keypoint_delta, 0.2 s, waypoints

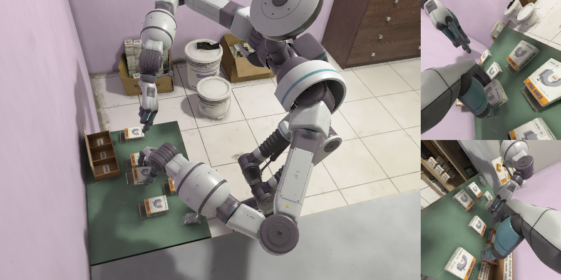R -250 1079 1071, -39 92 -11, 26 0 -96, 52, tips 22 8 153, 21 107 155, 8 55 93. L -221 1157 856, -38 92 -11, 27 0 -96, 62, tips 21 -17 153, 29 -99 155, 6 -99 154. Base. Camera 2036, 2 74 67, 100 -3 0

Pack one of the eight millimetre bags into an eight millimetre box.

R489521531515505500513506509t500500500i500500500m500500500 L485525495525511524535510496t500486499i500508499m499505499 B500500500
